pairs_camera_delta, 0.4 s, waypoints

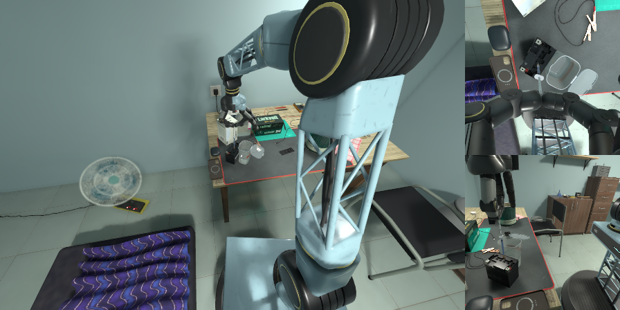R 12 -147 792, 7 66 74, 100 -8 -2, 0, tips 0 -13 157, 30 108 169, 0 9 160, -30 108 169. Base. Head 2 48. Camera 1496, 0 -67 -74

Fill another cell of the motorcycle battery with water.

position x=+0 y=+5 z=+6 rotation rx=+0.1 ry=+0.0 rz=+0.0 thumb thumb_x=+0 thumb_y=+3 thumb_z=-2 index index_x=+0 index_y=+1 index_z=+0 middle middle_x=+0 middle_y=-3 middle_z=-1 ring ring_x=+0 ring_y=+0 ring_z=+0 | base forward=+0 left=+0 turn_left=+0.0 | head pan=+0.1 tilt=+0.0
